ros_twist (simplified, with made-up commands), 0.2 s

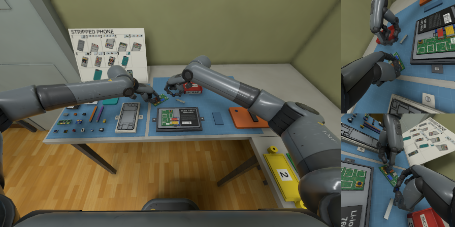R 645 -22 849, -1 2 -100, 50 86 1, 2, tips 17 33 108, 25 59 109, 6 45 64, -14 42 57. L 601 117 827, -4 5 -100, -64 77 6, 0, tips 35 -77 95, 29 -110 121, 6 -40 65, -13 -38 59. Base. Head 0 52. Camera 126 -1 1338, 62 0 -78, -1 -100 0

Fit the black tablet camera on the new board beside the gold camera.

right_twist: {linear: {x: -0.181, y: 0.096, z: 0.009}, angular: {x: -0.03, y: 0.08, z: 0.70}}
right_gripper: {position: 0.000}
right_thumb: {thumb_x: 0.000, thumb_y: 0.000, thumb_z: 0.000}
right_index: {index_x: 0.000, index_y: 0.000, index_z: 0.000}
right_middle: {middle_x: 0.000, middle_y: 0.000, middle_z: 0.000}
right_ring: {ring_x: 0.000, ring_y: 0.000, ring_z: 0.000}
left_twist: {linear: {x: 0.000, y: 0.000, z: 0.000}, angular: {x: 0.00, y: 0.00, z: 0.00}}
left_gripper: {position: 0.000}
left_thumb: {thumb_x: 0.000, thumb_y: 0.000, thumb_z: 0.000}
left_index: {index_x: 0.000, index_y: 0.000, index_z: 0.000}
left_middle: {middle_x: 0.000, middle_y: 0.000, middle_z: 0.000}
left_ring: {ring_x: 0.000, ring_y: 0.000, ring_z: 0.000}
cmd_vel: {linear: {x: 0.000, y: 0.000}, angular: {z: 0.00}}
head: {pan: 0.00, tilt: 0.00}
